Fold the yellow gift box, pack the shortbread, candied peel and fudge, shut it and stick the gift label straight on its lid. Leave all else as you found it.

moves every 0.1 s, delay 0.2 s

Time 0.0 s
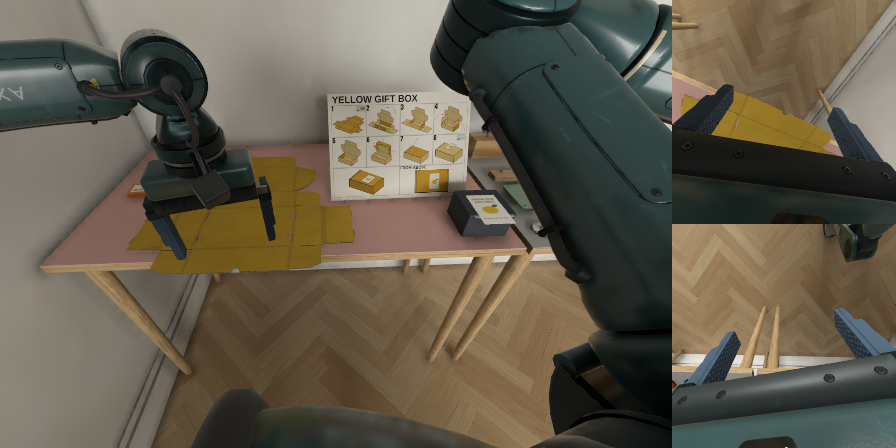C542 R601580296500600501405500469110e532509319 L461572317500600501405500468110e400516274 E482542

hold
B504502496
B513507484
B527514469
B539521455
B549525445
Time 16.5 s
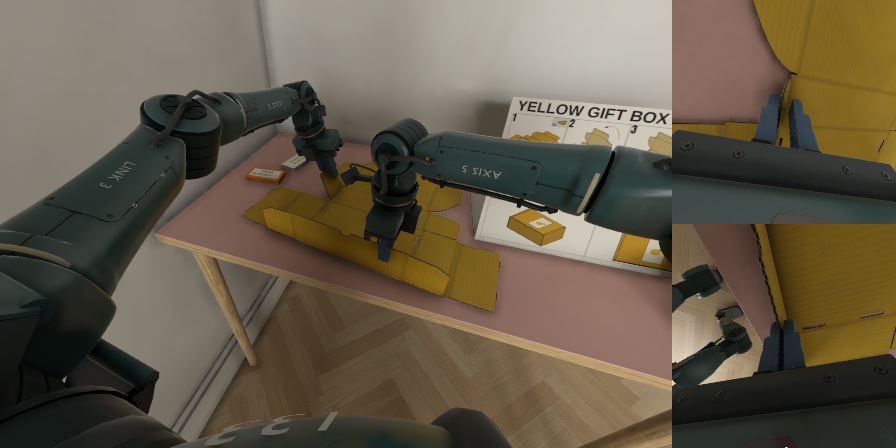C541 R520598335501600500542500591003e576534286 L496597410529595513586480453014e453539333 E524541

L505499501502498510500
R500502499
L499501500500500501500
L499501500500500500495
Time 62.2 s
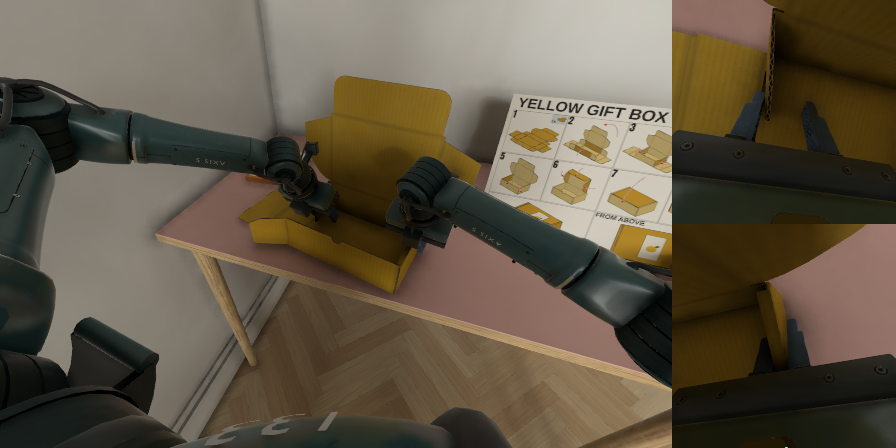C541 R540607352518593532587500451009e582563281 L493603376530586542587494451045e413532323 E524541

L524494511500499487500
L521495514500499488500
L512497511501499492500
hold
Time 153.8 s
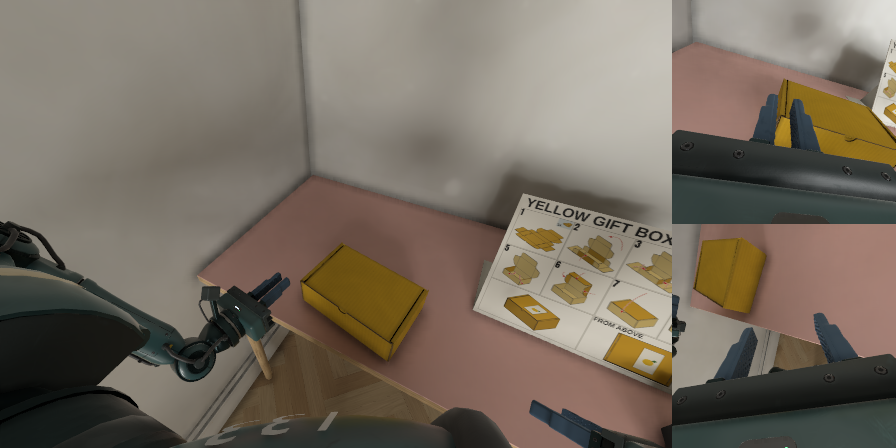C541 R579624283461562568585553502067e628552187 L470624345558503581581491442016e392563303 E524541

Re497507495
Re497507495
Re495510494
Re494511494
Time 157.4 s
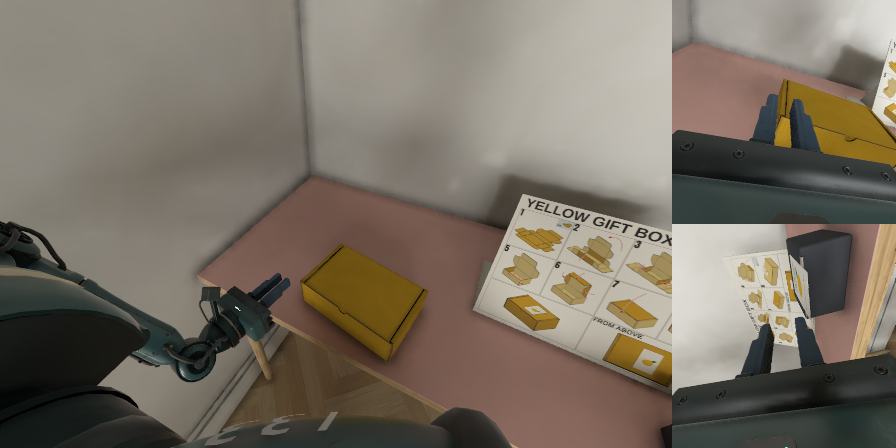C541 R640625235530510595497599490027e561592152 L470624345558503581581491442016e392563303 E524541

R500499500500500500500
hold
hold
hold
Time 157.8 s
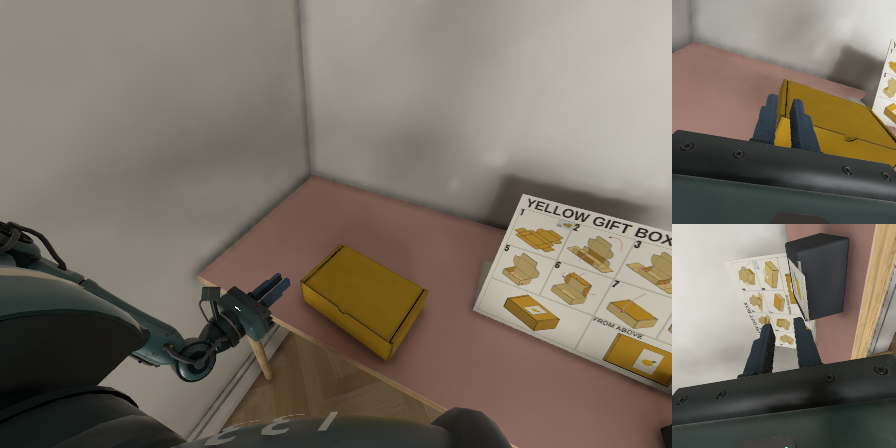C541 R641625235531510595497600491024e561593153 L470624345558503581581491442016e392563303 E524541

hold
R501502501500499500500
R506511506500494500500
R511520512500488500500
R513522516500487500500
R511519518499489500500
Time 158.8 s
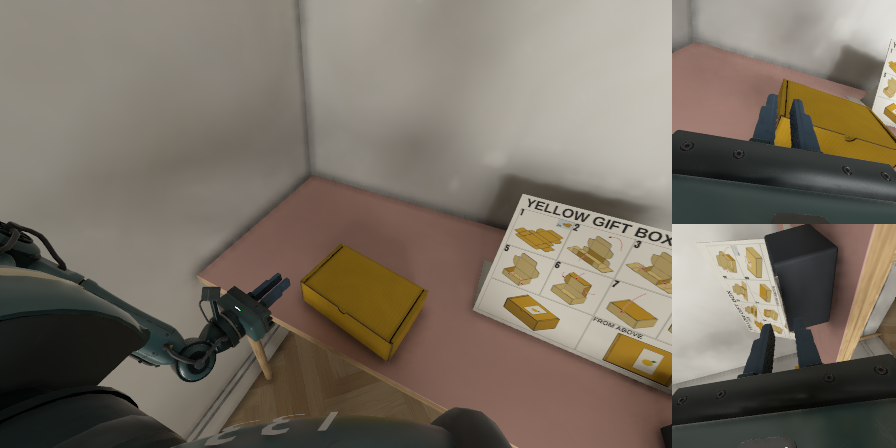C541 R646635244513510599499600490024e577598162 L470624345558503581581491442016e392563303 E524541

R501501510
hold
hold
R500500499500500500477
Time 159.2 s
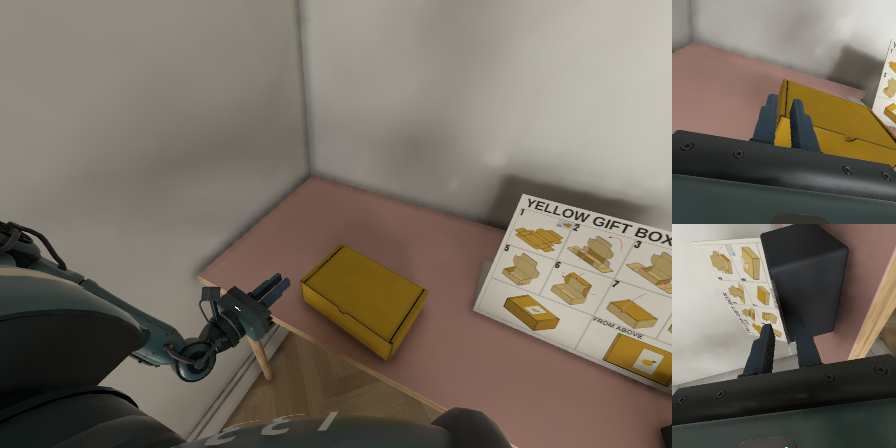C541 R647636251513510599499599490024e580600165 L470624345558503581581491442016e392563303 E524541

hold
R500500500
hold
hold
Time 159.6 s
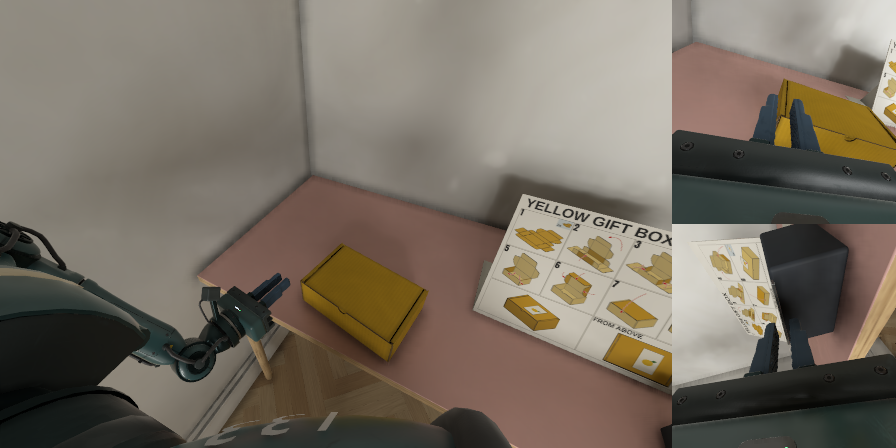C541 R647636251513510599499599490010e580600165 L470624345558503581581491442016e392563303 E524541

hold
R500502500
R500496500
R500489499
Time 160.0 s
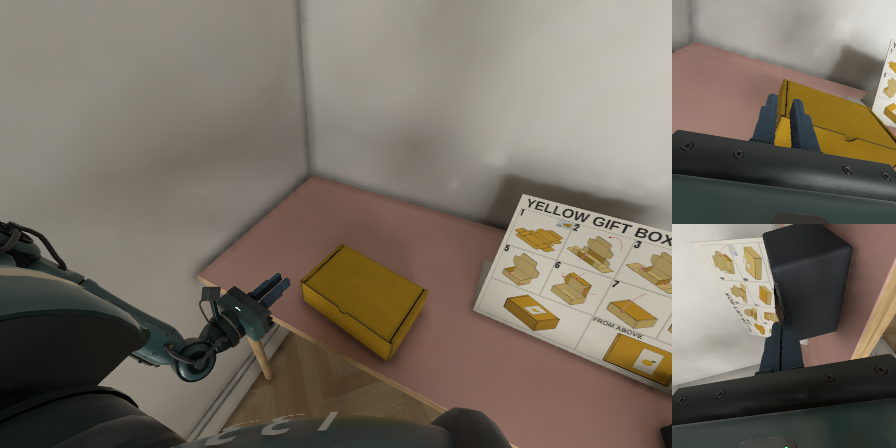C541 R647635251513509599498600491000e580600165 L470624345558503581581491442016e392563303 E524541

R500480497
R499474493
R499471492
R499472493
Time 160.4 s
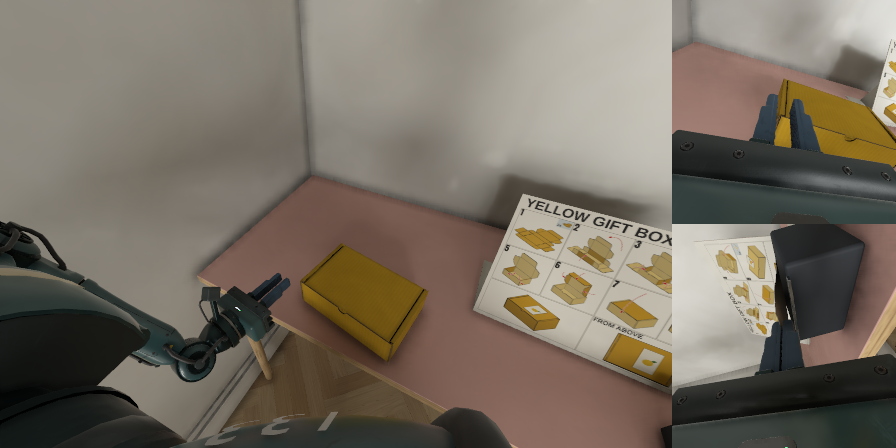C541 R647631250513510599498599490000e579597162 L470624345558503581581491442016e392563303 E524541

R500481495
R500493498
hold
hold
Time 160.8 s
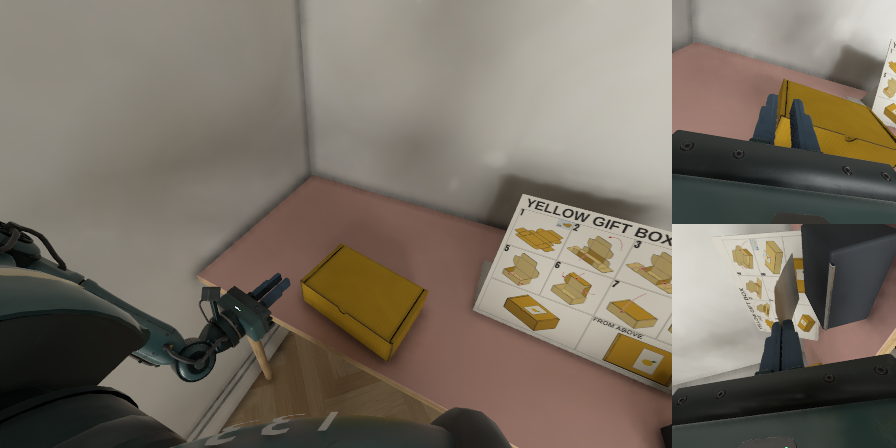C541 R647620247513511599499599489000e579592156 L470624345558503581581491442016e392563303 E524541

hold
hold
hold
hold
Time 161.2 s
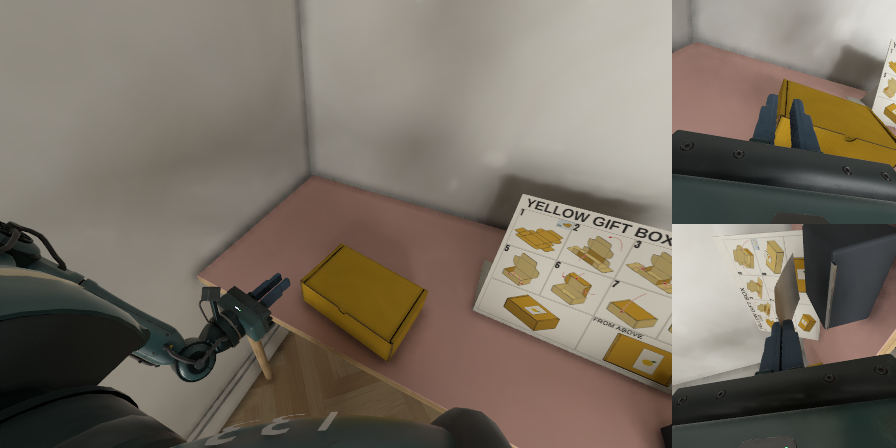C541 R647620247513510599499599490000e579592156 L470624345558503581581491442016e392563303 E524541

R481498512 L506499504494499502500
R463495525501501500500 L512497509489499503497
R454494531501502500500 L515496511486500503500
R455493531500502500500 L514496510486500504500
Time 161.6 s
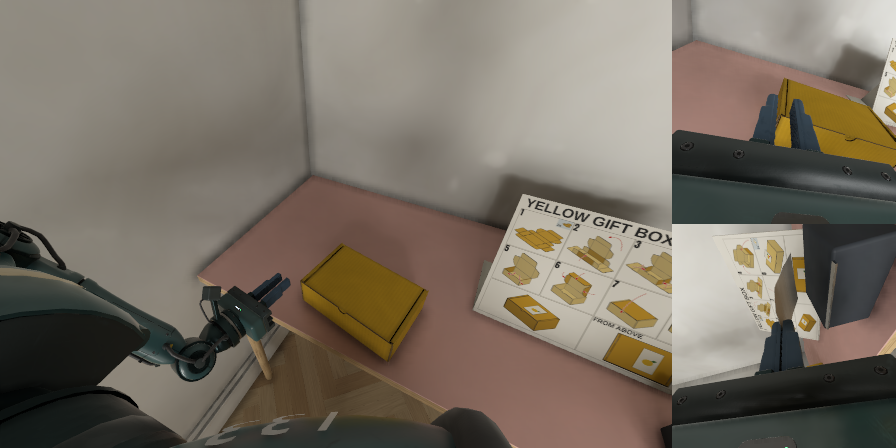C541 R644620249512510599499599490000e577592156 L471624346558506582582490443016e392563303 E524541

R455494531500502500500 L515496509486500504500
R456495530 L515496509486499504500
R455496531501501500500 L514496509486499504500
R455497531501501500500 L514496509487500504497
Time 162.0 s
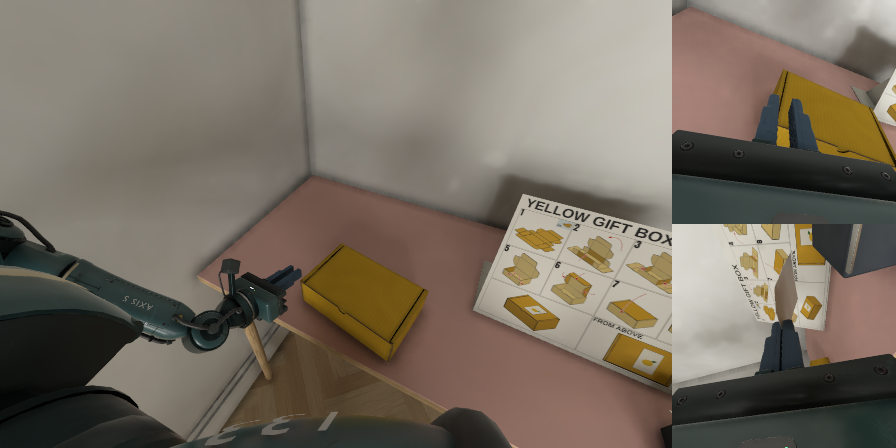C541 R625617262516510598498599490000e568593154 L477622350556525579583483446013e391558303 E524541

R455498531501502500500 L514497508487500503500
R454499531 L515496508486499503500
R455500531500501500500 L515496508486499504500
R455501531500501500500 L515496508486500504500e513485516
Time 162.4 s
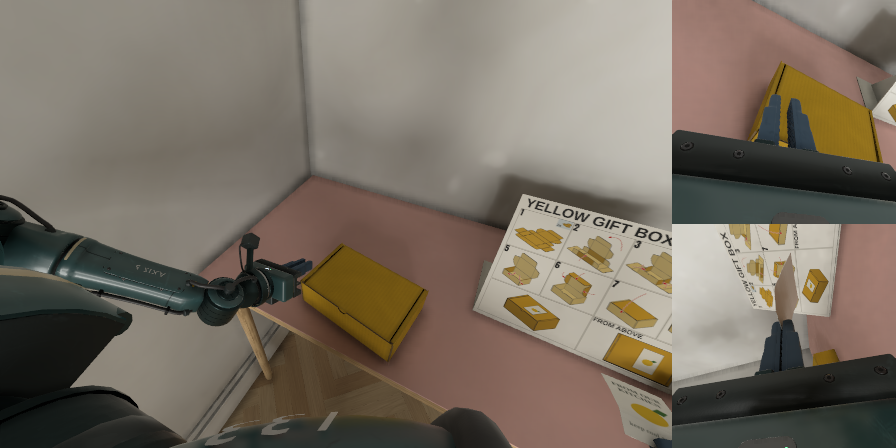C541 R606616275518509598498600491000e564595155 L483621354554543572584477451010e392555306 E524541

R454502531501501500500 L514496508486500504500e514484516
R455502530501501500500 L513496508486499504503e516484516
R455501531500501500500 L513497508486499504503
R458501529500501500500e490518524 L513497507487499504495
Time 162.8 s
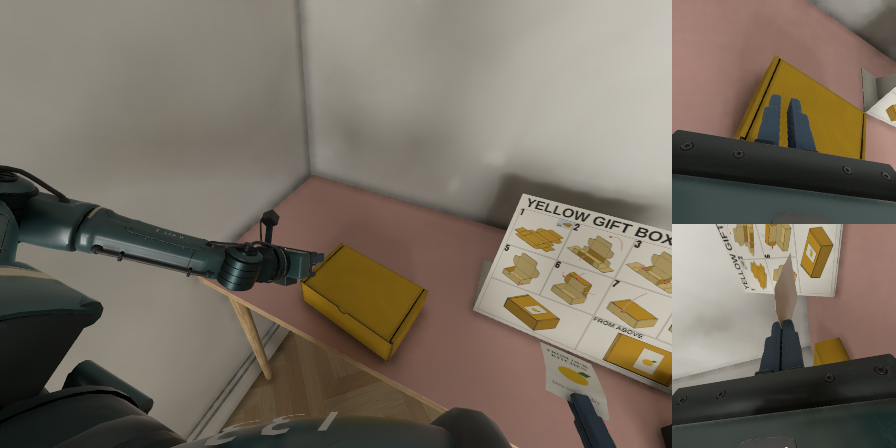C541 R587616287521508598497600492000e561601161 L489619358551559562585472456010e397549312 E524541

R473501518e500511515 L508498504491499502500
R490501506500500500500e517503505 L503499501
Re531498500
R501500499e534497502
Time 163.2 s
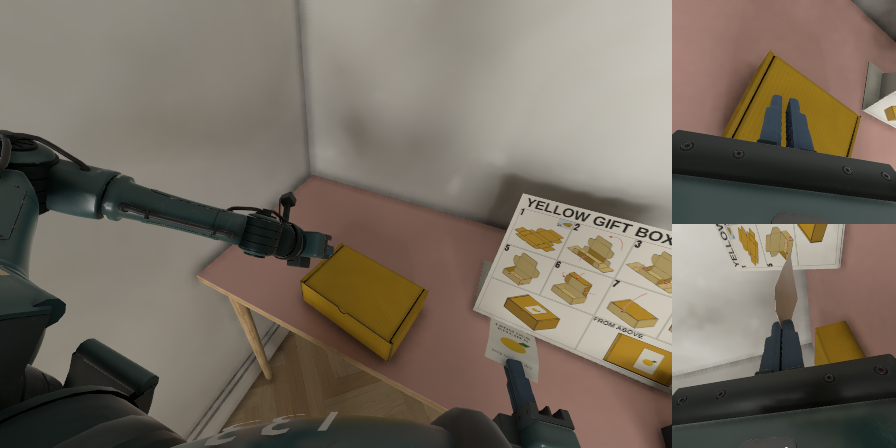C541 R571616298523508597497600493000e557608170 L495617360548571552587468463006e403543318 E524541

Re537496504
R492500506e525501511 L502499502498500501500
R475500518501501500500e499513523 L507497505492500503500
R469501522e494516528 L510496506491500503500
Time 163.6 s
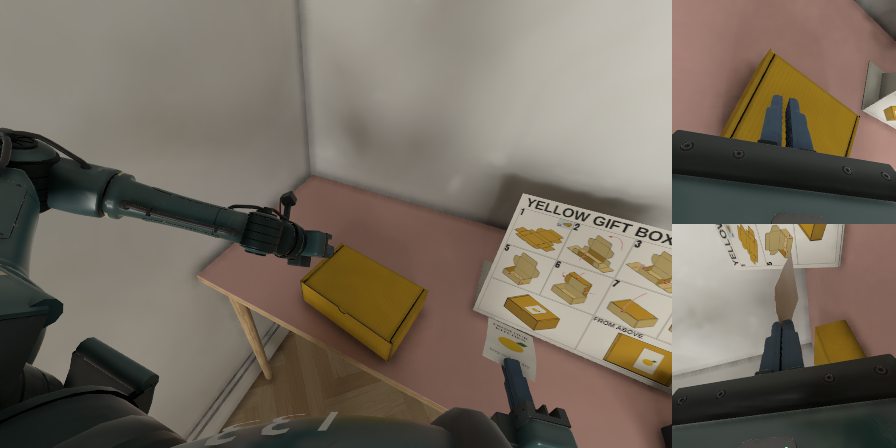C541 R570616298522508597497600492000e570607171 L495617360548571551587468463006e404543318 E524541

R481500513e511508522 L506498503494500501500e508494505
R495500503e528499515
R500500499500500500500e532496513
R495500504e523499517 L502499501499500501503
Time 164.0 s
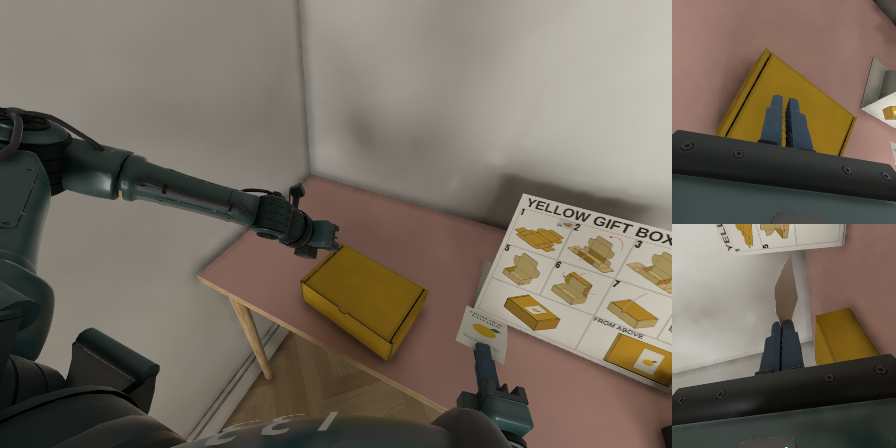C541 R561617305524508597496600493000e573611180 L498616362546577544588467466006e408539321 E524541

R479501516500501500500e499510527 L507498504494500502503e510496506
R469501522e489514535 L510496506490500503503e514495508
R477500516500501500500e499508530 L507497504e510496505
Re513500519
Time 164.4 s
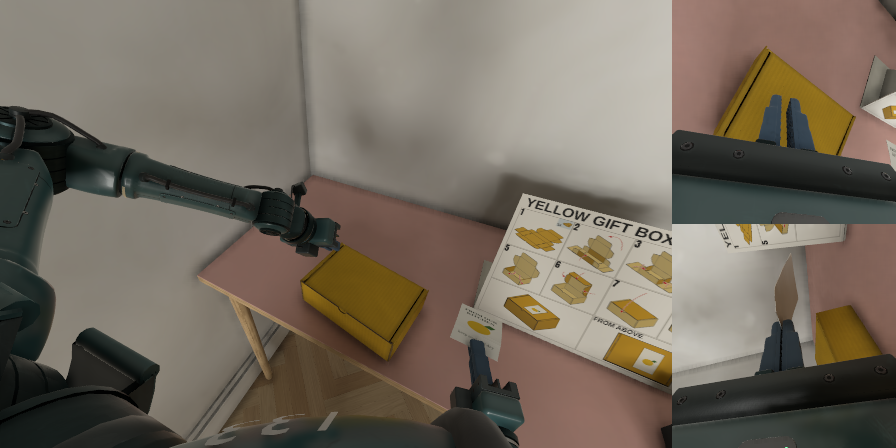C541 R557617307524508597496600493000e580612188 L499616363545579541589467468008e410538322 E524541

R497500502e514498514 L501500500499499500492
R482500512501500500500e493506521 L506498503494499502500
R465501525501501500500e476512535 L511496506489500503500
R456502531500502500500e470512545 L514494507487500503500
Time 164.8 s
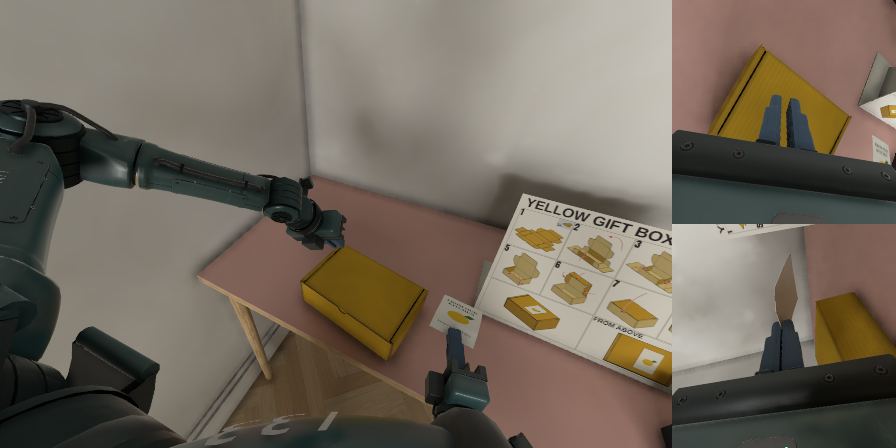C541 R551617311525508597496600493000e582614198 L501615364544582536589466470008e412537323 E524541

R455501531500502500500e475506552 L514496507487499503500
R455501530e473502551 L511506504490499503500
R456501531501501500500e471498548 L507516502493500502500
R455501531501502500500e471493552 L503513501
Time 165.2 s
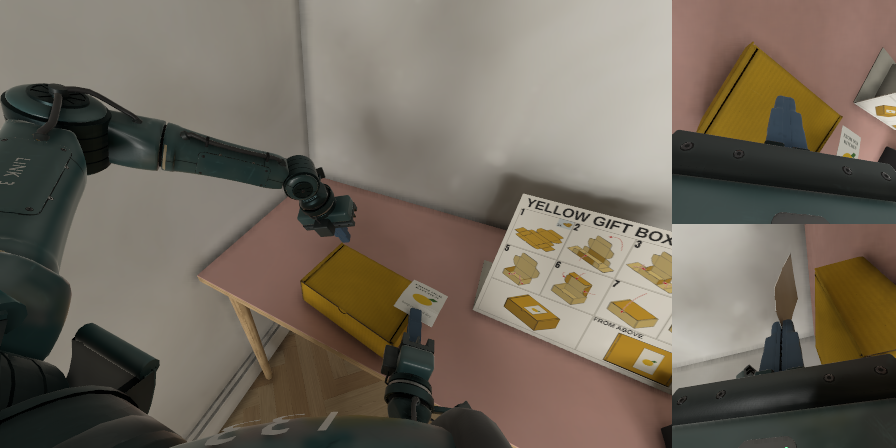C541 R534618323527507596496600494000e571618216 L506613367540589522591465477000e421534327 E524541

R459501529e472489548
R474500518e481492528 L499501500
hold
hold
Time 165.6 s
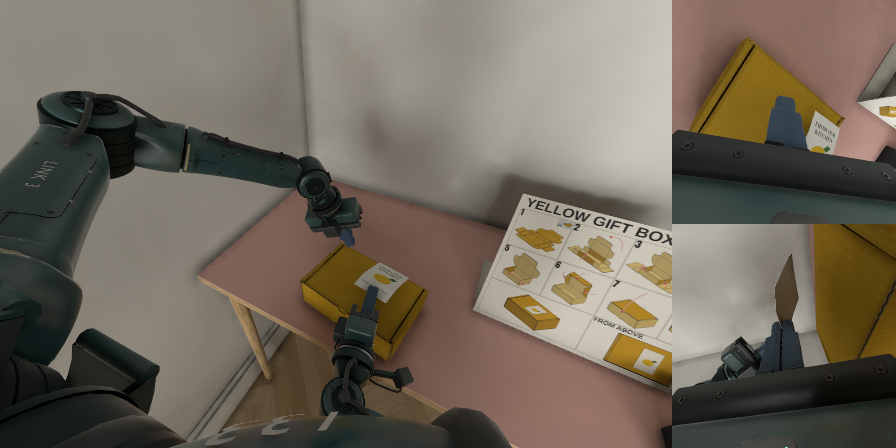C541 R516618335530506595496600495000e559616236 L508617367538591516591465479000e425536329 E524541

hold
R499509502
R499518503
R499519502499500501500e499498505
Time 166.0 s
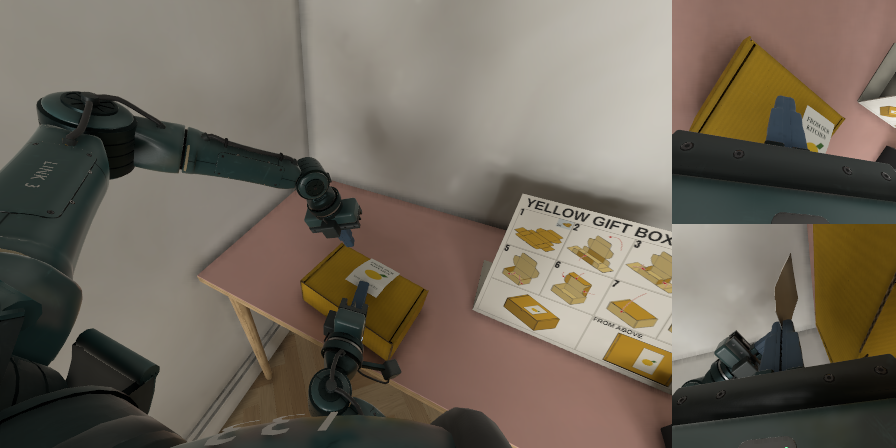C541 R513618337530506595496600495000e557615239 L508618367538591516591465479000e425537329 E524541

R499516501498500502500e500498505 L503500499
R499513501497500502500e499500502 L514503491
R499513500496500503500e499501499 L527507481
R499511499495500504500 L534509476
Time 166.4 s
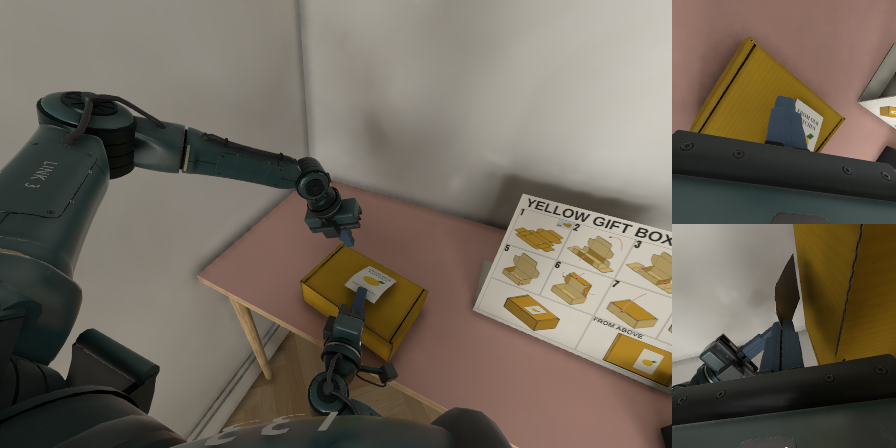C541 R513625338530508595495600493000e556614240 L508618367538591516591465479000e425537329 E524541

R499511498494500505500e502499501 L534510477
R499511498495500504500 L526514482
R500510498497500502500 L516518489
L508521495
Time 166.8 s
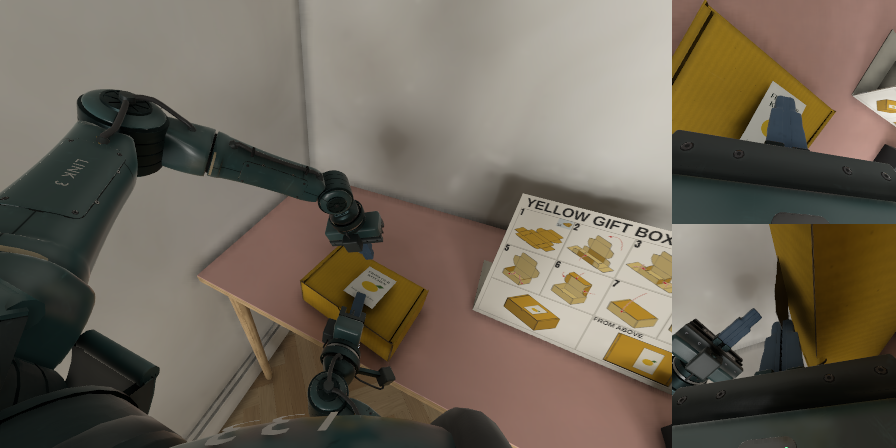C541 R512630337529516594489598486000e556614240 L521621359538591516591465479000e435537332 E524541

R499502500 L503522498
L500520500e507508501
L499515500
L499508500
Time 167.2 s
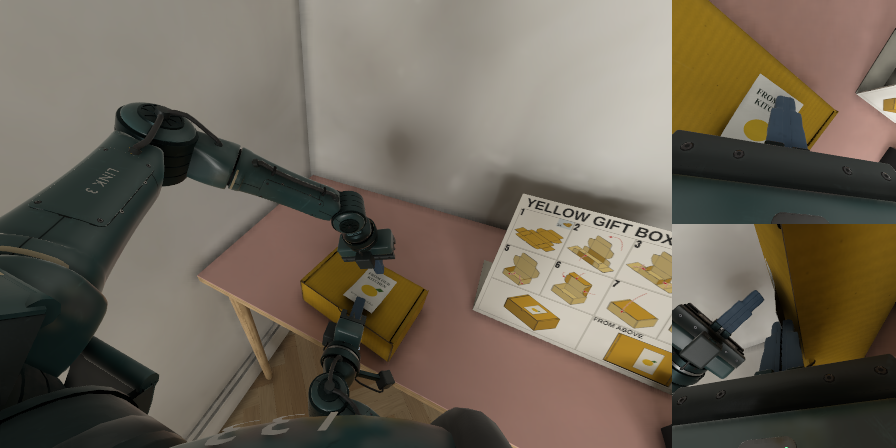C541 R512633337529519594487598484000e556614240 L525629356538591516591465479000e441542333 E524541

hold
R500498500 L500501500
R500497500500500500512
hold
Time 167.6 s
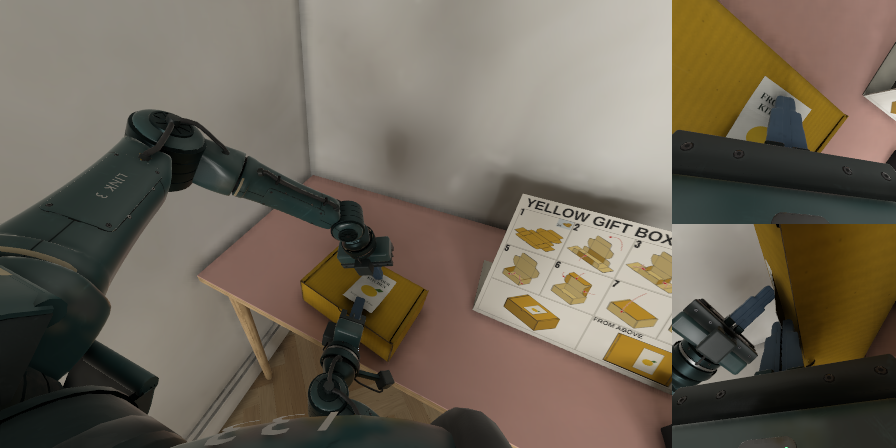C541 R512633337529519594487598484000e556614240 L525633356538591516591465479000e443543333 E524541

hold
hold
R499501498
R498500493
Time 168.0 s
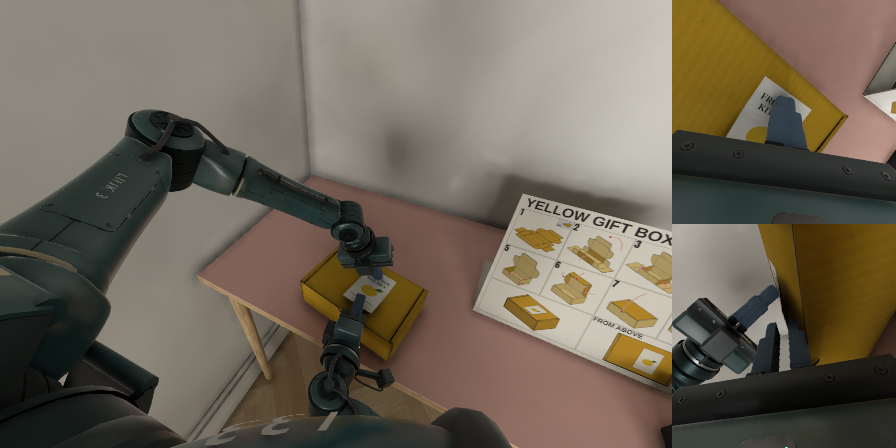C541 R512632337529519594487598484012e556614240 L525634356538591516591465479000e443543333 E524541

R496499487e504501497
R494498481e506502496
R496497479e507502496
R497495473e509504489
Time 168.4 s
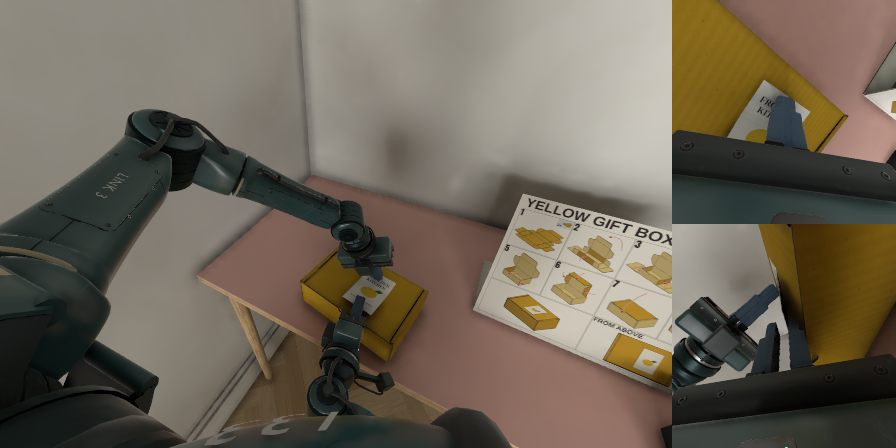C541 R511631334528519594487598484012e557615239 L525633356538591516591465479000e443543333 E524541

R499494468e509505483
R500496477e506504487
R500499491
hold
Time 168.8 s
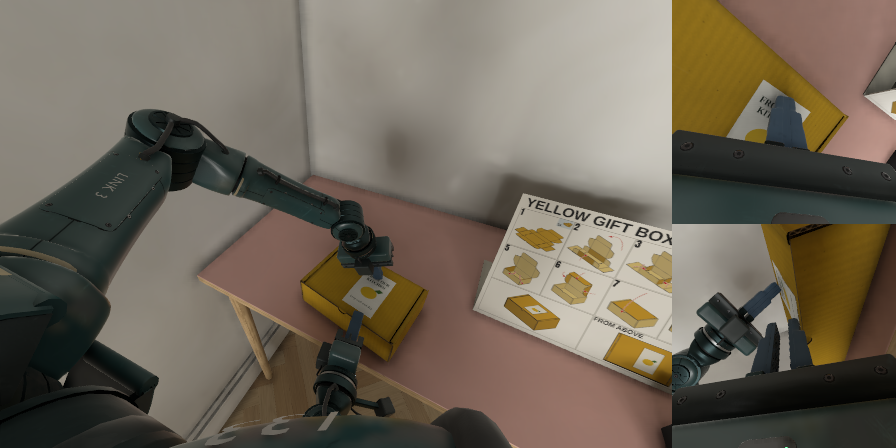C541 R510629323528520594487598483012e560616235 L525633356538591516591465479000e443543333 E524541

hold
hold
hold
L500502500
L500504500
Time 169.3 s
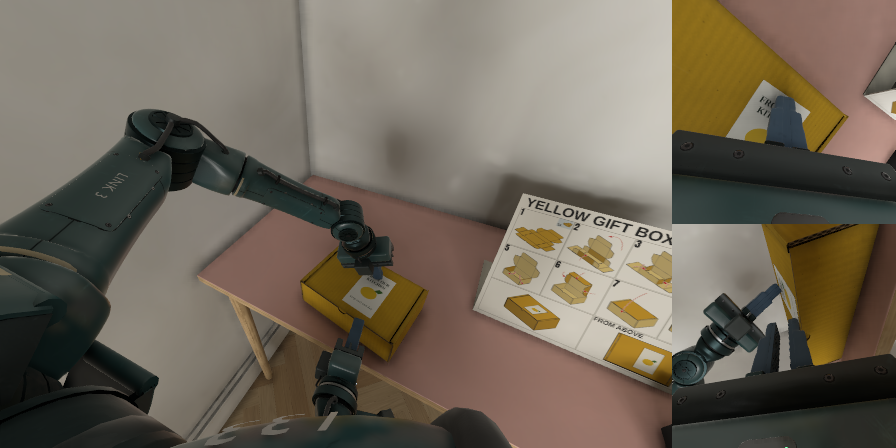C541 R510629321529519594488598484012e561616233 L525633356538591516591465479000e443543333 E524541

hold
L500503500
L499498499
L496493496
L488493484
R500499500 L481497474
Re500499500 L484506479e480509497
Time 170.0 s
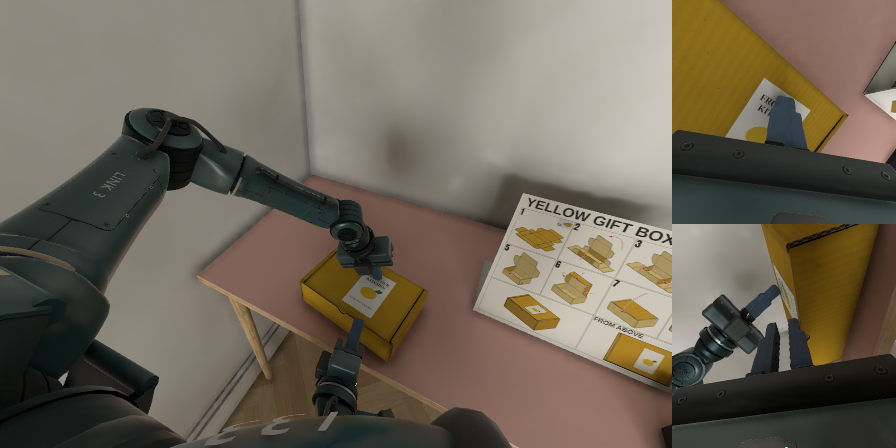C541 R510629321529520594488598483012e560616233 L524632355538591516591465479000e441542332 E524541

L492511491e489514498
L497510497
L500502499
L499497498
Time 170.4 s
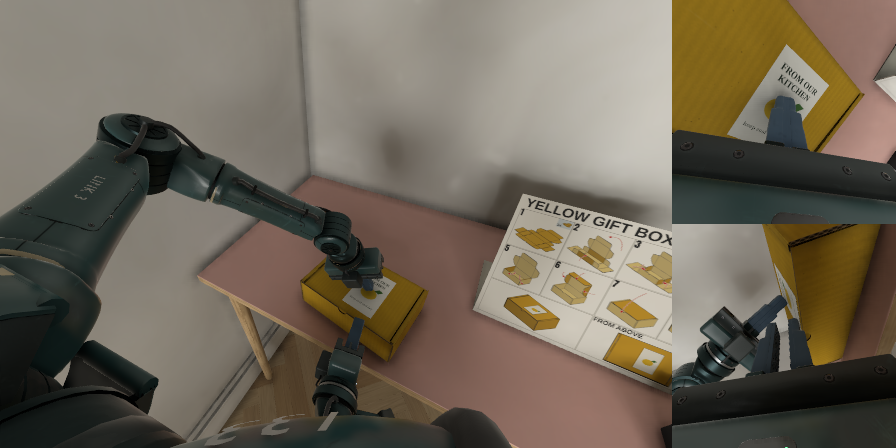C541 R510629321529519594488598484012e561616233 L519634347538591516591465479000e434544332 E524541

L496492494
L488493485
L482498476
L485506481
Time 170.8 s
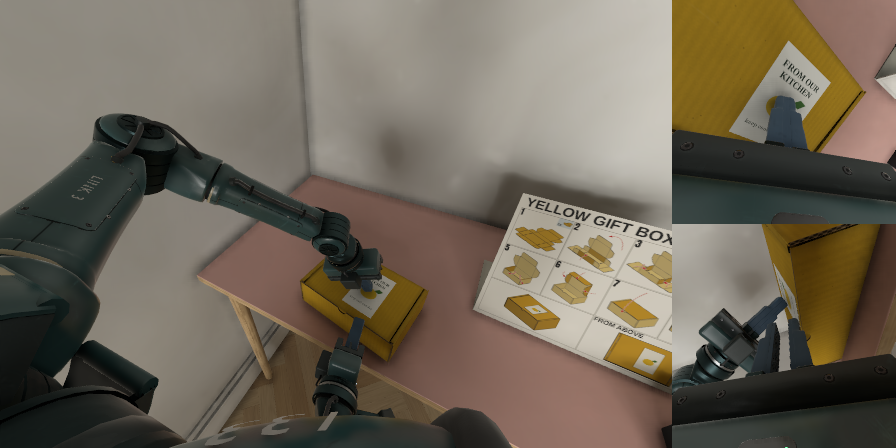C541 R510629321529520594488598483012e561616233 L518632346538591516591465479000e433543331 E524541

L492511490
L498509497
hold
hold
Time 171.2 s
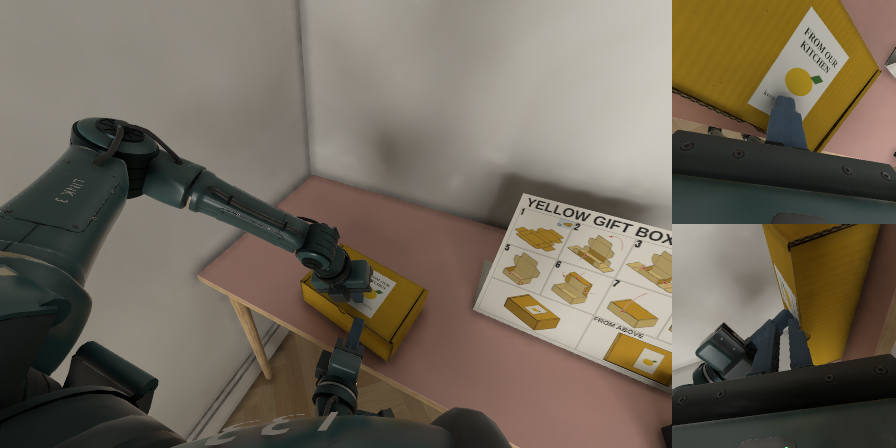C541 R510629321529519594488598484012e561616233 L512634339538591516591465479000e427545330 E524541

R518493492500500500509 L496485503499500500510
R536486484500500500519 L491468506499500500520
R545482480 L486463512
R545482480500500500516e544492480 L481469516500500500526
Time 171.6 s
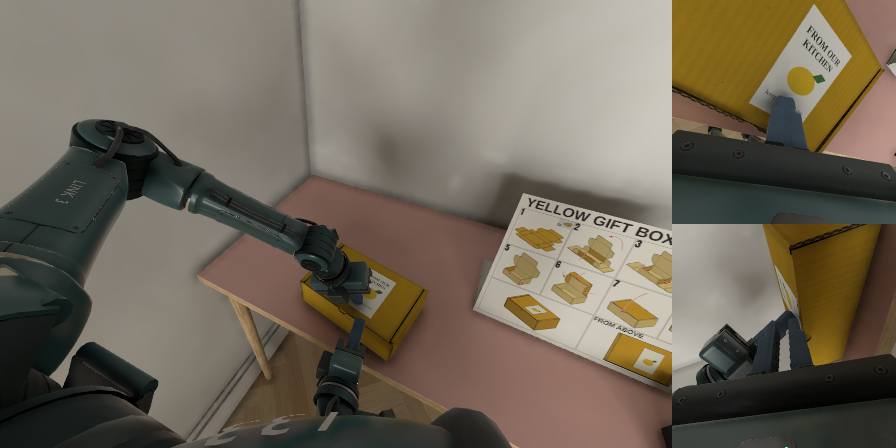C541 R512628320529520594488598483016e563616232 L512632339538591516591465479000e426544329 E524541

R545482481e544489480 L477473519
R545482481501501500510e543486479 L476474519500500501523
R545482480e542484478 L477474518
R542483482 L479475517500500500500
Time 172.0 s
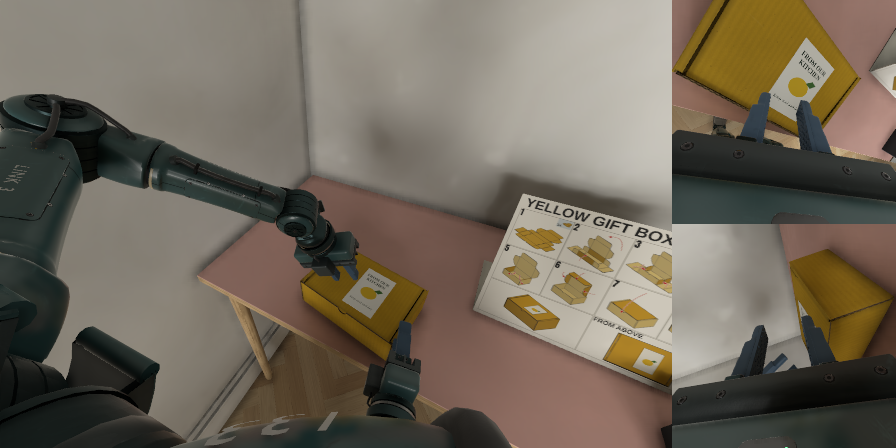C541 R531621311528520594488598483041e582614223 L504618345539591516591465479035e416536325 E524541

R526489489 L486484511
R509496496
R501500500
R500501501500500500500
